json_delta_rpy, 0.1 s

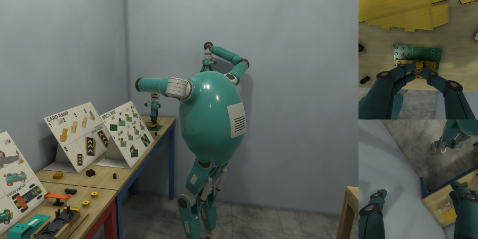R 294 -414 381, 0 1 -100, 0 100 1, 126, tips 0 -75 146, 12 74 147, -12 74 147. L 504 -42 60, -1 5 -100, 46 -89 -5, 10, tips 0 14 145, 12 -12 146, -12 -13 146. Base. Camera -858 1268 568, 63 -74 -26, -76 -65 2

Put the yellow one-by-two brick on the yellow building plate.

{"left": {"position": {"x": 0.4, "y": -0.5, "z": -1.9}, "grip": 0.00}}
